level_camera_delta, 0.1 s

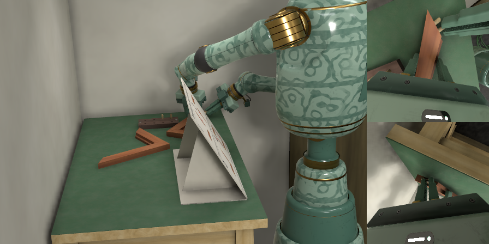R 72 738 2235, -77 60 20, 25 58 -78, 6. L 10 743 2177, 13 97 22, 87 0 -50, 44. Base. Camera 765, -2 33 94, 100 5 0

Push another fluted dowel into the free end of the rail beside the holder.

R495500498500500500494 L500500500500500500490
